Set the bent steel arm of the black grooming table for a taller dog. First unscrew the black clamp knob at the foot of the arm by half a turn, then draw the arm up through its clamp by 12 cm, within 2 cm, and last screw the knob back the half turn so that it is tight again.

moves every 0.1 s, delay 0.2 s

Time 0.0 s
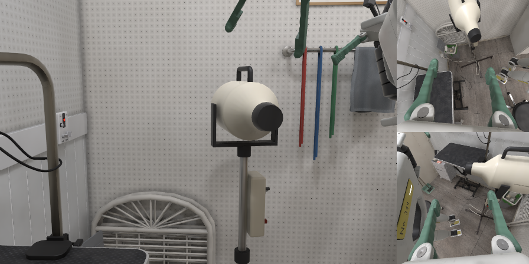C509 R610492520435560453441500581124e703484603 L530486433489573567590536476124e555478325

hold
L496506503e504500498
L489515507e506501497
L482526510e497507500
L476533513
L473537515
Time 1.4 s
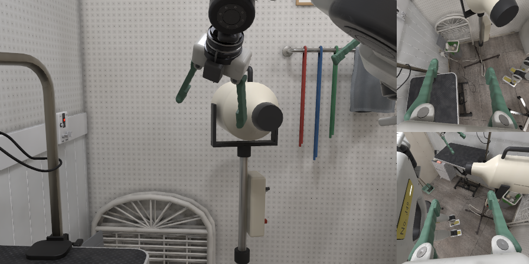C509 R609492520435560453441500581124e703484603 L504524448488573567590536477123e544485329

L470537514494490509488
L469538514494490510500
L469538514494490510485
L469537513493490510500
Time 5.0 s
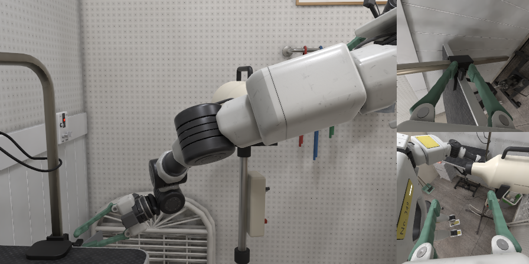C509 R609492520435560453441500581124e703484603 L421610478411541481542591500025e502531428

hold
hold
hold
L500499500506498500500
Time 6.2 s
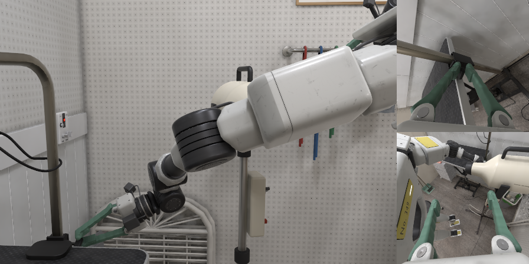C509 R609492520435560453441500581124e703484603 L420609478411541482532587538013e502533423

L500496497516492503500
L500496497515493503500
L499496497515493503510
L499495496516492503506
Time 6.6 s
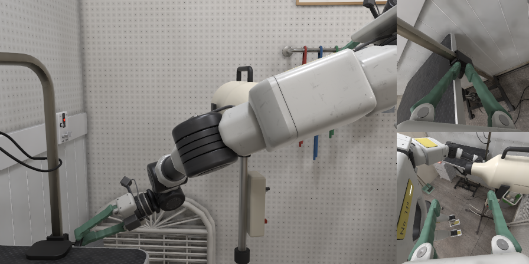C509 R609492520435560453441500581124e703484603 L420608477411542481523576561012e502534420

L500496497516492503500
L500493496515493503500
L500489494513494503500
L500487491510495503500
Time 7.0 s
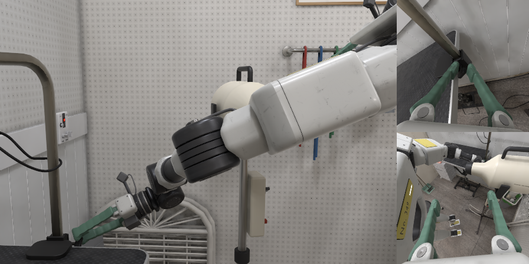C509 R609492520435560453441500581124e703484603 L420606477411542482512560579019e502536416

L501489489506496503500
L500490487
L500493486
L500495484
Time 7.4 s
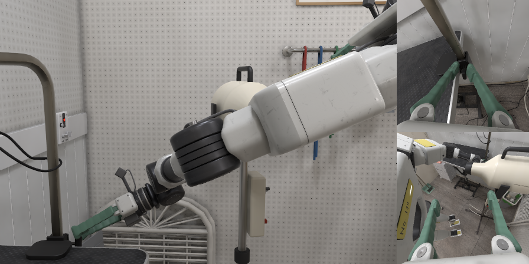C509 R609492520435560453441500581124e703484603 L420603475411542482506549587020e502536412

L499498482
L499501481
L499505482
L499508484
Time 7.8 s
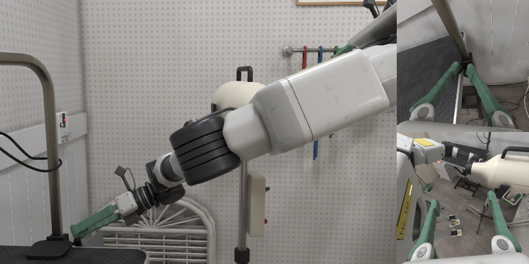C509 R610492520435560453441500581124e703484603 L420601471411542482505548587019e502535408

L499510487
L499512490
L499512493
L499510495
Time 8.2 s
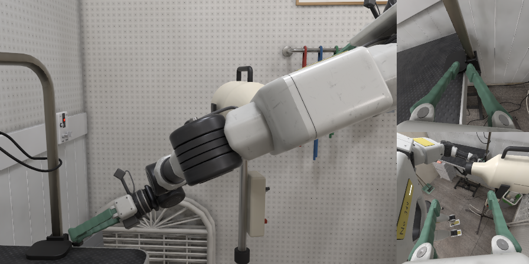C509 R610492520435560453441500581124e703484603 L421602468411541482504548588018e502534406

L499509496
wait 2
L499499496504500499528
L498489496510500500500
L496483504514499501500
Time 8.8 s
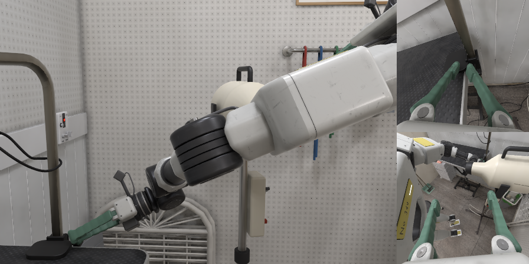C509 R610492520435560453441500581124e703484603 L420603467411541482504548587018e502534406

L496484513516499501500
L493490516517499501500
L488494515518499502500
L483498511519499502500
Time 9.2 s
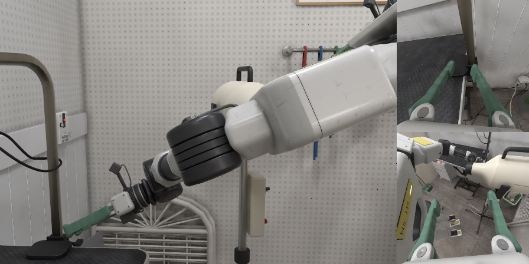C509 R609492520435560453441500581124e703484603 L419597469410543489502530595046e502532400

L479500506518499502490
L479500503511500501500
L482500501
L489500501
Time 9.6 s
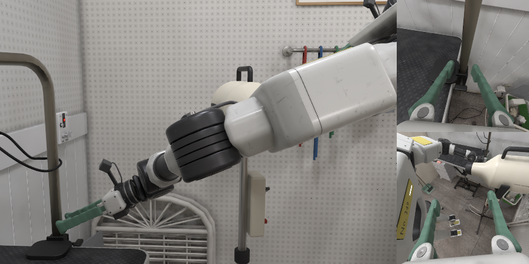C509 R609492520435560453441500581124e703484603 L412596474409542498500503600046e501531400

hold
L500501500
L501500499500500500464
hold
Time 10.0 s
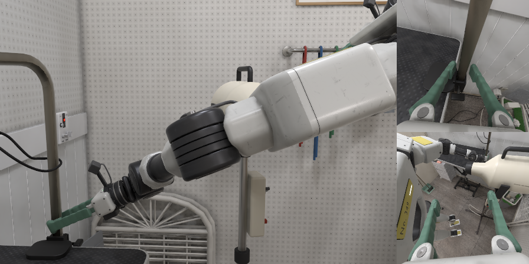C509 R609492520435560453441500581124e703484603 L407596474409542500500500600036e501531401

L500500500
hold
hold
hold
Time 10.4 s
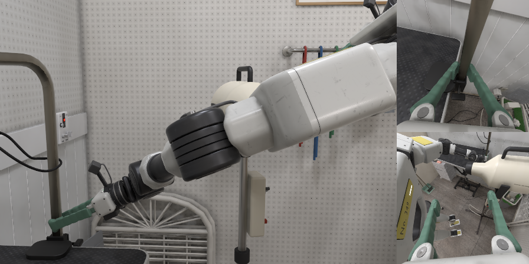C509 R610492520435560453441500581124e703484603 L407596474409542500500500600020e501531401

hold
hold
L500493501
L500483501
L500468500
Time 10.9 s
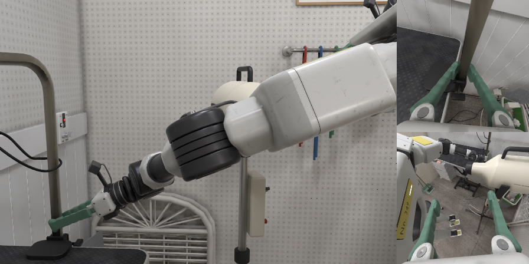C509 R610492520435560453441500581124e703484603 L407596474409542500500500600020e501531401

L500452500
L500444500
L501439501
L501443501
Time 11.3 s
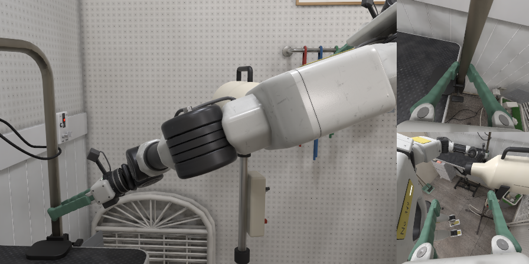C509 R608492520436560453441500581124e703484603 L407586474410544500500501600020e500528398

L501452500
L501463500
L501471500
L501480500
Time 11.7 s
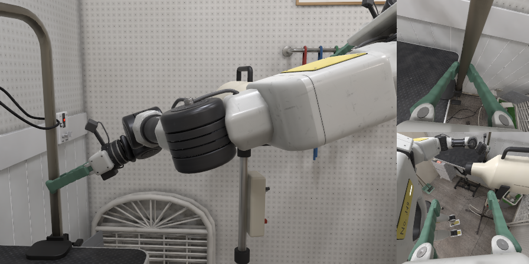C509 R609492520436560453441500581124e703484603 L407570474411545500500501600020e500525395

hold
hold
hold
L500494500501500503514
hold
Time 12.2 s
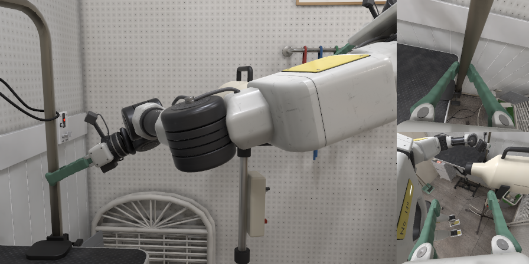C509 R609492520436560453441500581124e703484603 L407566474410544500500501600020e500524395

hold
L501503500
hold
hold
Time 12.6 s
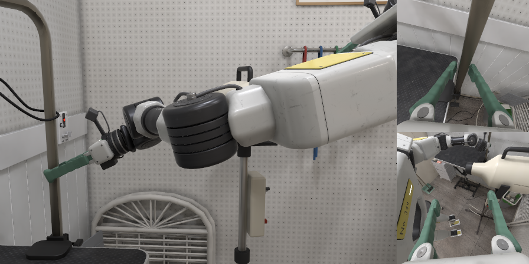C509 R610492520435560453441500581124e703484603 L407564474409542500500499600034e500523395

L505503500
L514505501
L522515504500499500500
L526527509499497500500
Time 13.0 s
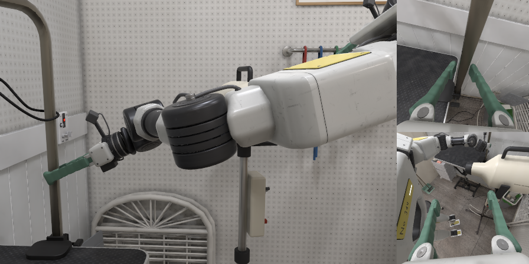C509 R609492520435560453441500581124e703484603 L407565474409542500500500600034e500524394

L524539514498495500500
L516544515499492500500
L508546514499490500496
L503548511498490500500
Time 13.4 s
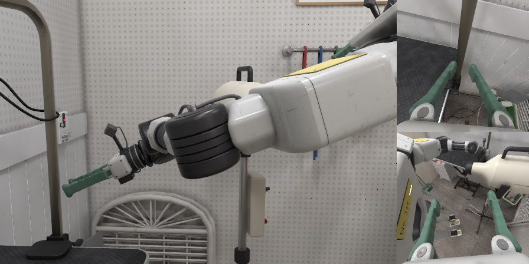C509 R610492520435560453441500581124e703484603 L418576477409542496496501600034e501529398

L501543507498493501500
L500533504499496501500
L499520501500498500500
L500509500
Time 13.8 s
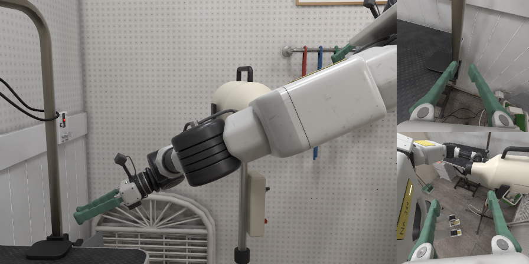C509 R609492520435560453441500581124e703484603 L420596482411541483483503598030e503537415

hold
hold
hold
L500508501
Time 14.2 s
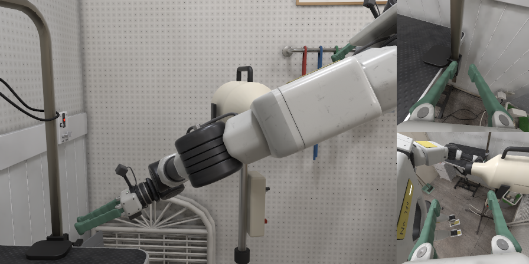C509 R610492520435560453441500581124e703484603 L419602483411541481481503598030e504539419

L500515501
L500517502
L500515502
L500519500
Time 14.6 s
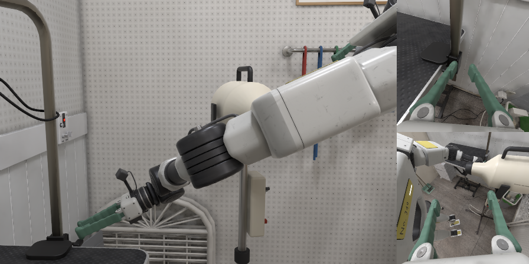C509 R610492520435560453441500581124e703484603 L419605483411541481481503598030e504539420

L500519497
L500518492
L501514489
L505503495
